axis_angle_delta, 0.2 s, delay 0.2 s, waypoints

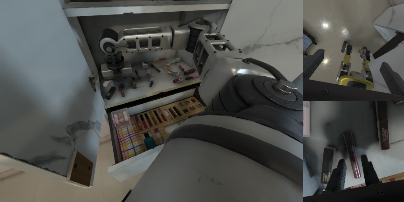R 461 -281 1001, 15 -9 -98, -55 -83 0, 30. L 385 165 1270, 0 -2 -100, 9 -100 2, 110. Base. Head -50 45. Camera 92 -62 1313, 45 -54 -71, -77 -64 0

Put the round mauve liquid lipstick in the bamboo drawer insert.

right position: 0.0 0.0 -1.1; rotation: -0.19 -0.82 0.54 0.8
left position: 0.0 0.0 0.0; rotation: 0.84 -0.35 -0.41 0.7
base: 0.0 0.0 0.0
head: 0.1 0.0
